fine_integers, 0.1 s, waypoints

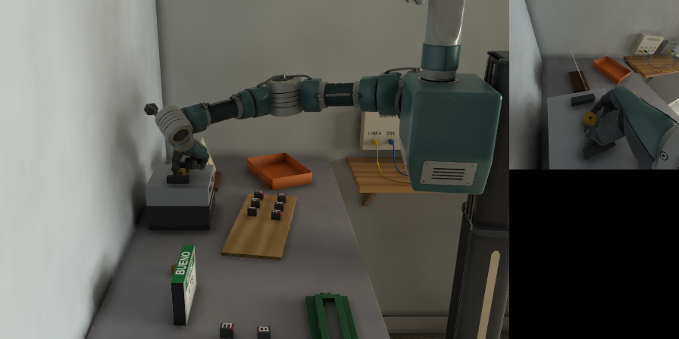R 665 -176 144, 35 -21 -91, -52 -85 0, 14, tips 15 26 124, 15 66 125, 6 44 74, -10 40 66, -21 39 59. Base. Camera 273 1168 690, 13 -92 -37, -99 -14 -1
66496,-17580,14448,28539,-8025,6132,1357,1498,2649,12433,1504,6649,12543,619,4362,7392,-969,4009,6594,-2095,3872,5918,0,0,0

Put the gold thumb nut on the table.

66575,-17603,14535,28942,-7030,6195,1538,1512,2605,12428,1504,6553,12543,610,4376,7417,-973,4016,6560,-2156,3865,5874,5,6,7
